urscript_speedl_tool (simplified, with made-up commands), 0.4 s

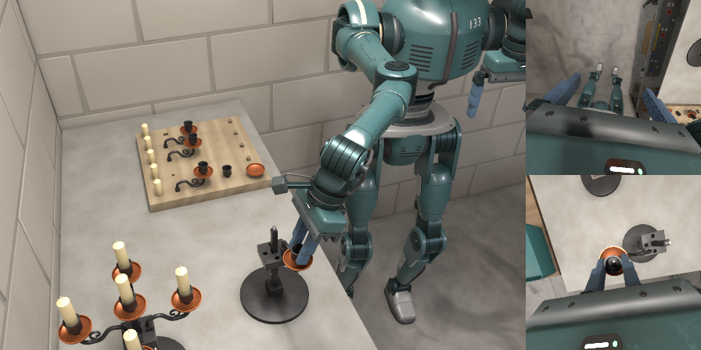R 55 666 598, -32 94 -11, -30 1 95, 28. L 477 523 849, 0 100 0, -99 0 -10, 110. Base. Camera 1780, -1 63 78, 100 2 0

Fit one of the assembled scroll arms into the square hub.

right: speedl(in_tool([0.022, 0.012, 0.021, 0.02, -0.02, -0.01]), a=5)
right: rq_move(255)
left: speedl(in_tool([0.000, 0.000, 0.000, 0.00, 0.00, 0.00]), a=5)
left: rq_move(0)
set_base([0.000, 0.000, 0.000])
